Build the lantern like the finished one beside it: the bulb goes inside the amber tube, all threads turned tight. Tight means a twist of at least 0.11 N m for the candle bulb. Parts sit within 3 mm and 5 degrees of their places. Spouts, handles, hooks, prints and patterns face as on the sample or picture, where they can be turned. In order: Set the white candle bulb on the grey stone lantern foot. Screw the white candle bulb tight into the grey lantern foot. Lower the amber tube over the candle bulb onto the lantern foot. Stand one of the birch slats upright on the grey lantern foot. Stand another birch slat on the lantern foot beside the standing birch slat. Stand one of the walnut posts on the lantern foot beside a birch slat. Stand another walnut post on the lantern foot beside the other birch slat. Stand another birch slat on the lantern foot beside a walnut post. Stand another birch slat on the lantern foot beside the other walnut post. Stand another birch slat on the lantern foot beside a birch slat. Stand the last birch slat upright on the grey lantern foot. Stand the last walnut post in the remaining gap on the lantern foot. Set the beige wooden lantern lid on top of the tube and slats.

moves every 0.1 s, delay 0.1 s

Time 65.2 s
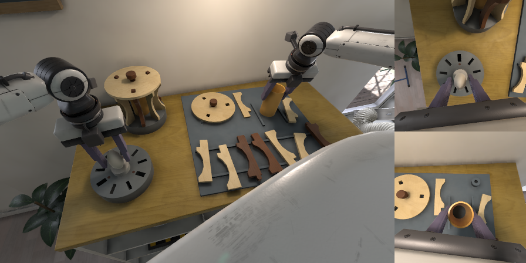C551 R568611381499594534600500503061e614538299 L439611312500600500594500534051e398537249 E468550

R477474488 L499466500
R467480483 L498471498500499500500
R460483479 L492479495500497500500
R455483477 L484486491500495500500
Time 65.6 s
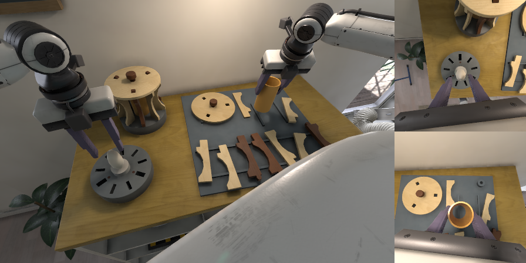C551 R554601374499594534600500503061e612537301 L438598311500600500593500536051e396531248 E468550

R454484476e484491518 L472488486500491500500e491497492
R454484476e481489520 L464487481500488500500e477492475
R453481475e477487522 L459486477500486499500e473491467
R453484474 L456484476500485499500e475491465
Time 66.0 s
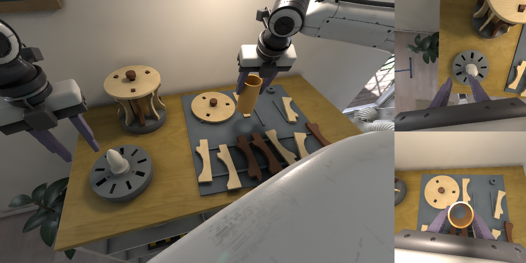C551 R534593363499594534600500503061e603532310 L423592303500600500586500551051e387527237 E468550

R454484476 L455485476499485500500
R454484476 L456485476499486500500
R454484475 L456485476500486500500
R454483476 L455484476500485501500
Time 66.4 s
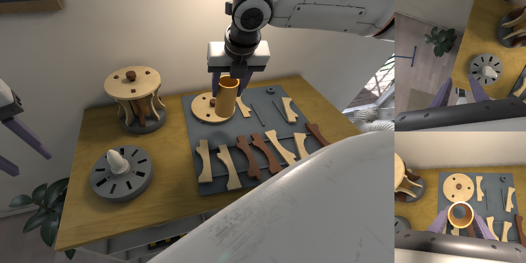C551 R514586352499594534600500503061e588526321 L403585292501600501572499569051e378526221 E468550

R454484476 L456484476499485501500e490494471
R454486476e454482514 L457485477499485500500e492494472
R454488476e453482511 L460486478499486500500e494495474
R454490476e452486508 L464488481500488500500
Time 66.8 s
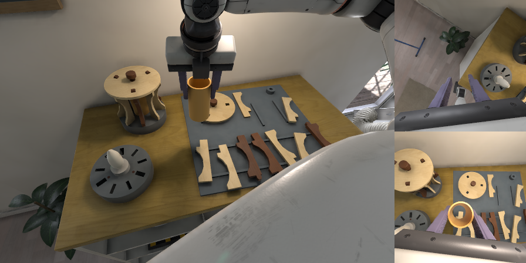C551 R493580342500594534600500502061e568518327 L384579282501600500555500584051e374523209 E468550

R454495476e451489505 L474491486500492501500
R454499476e449491501 L484494491500495501500
R454500476 L492498496
R454499476 L497500499499499500500
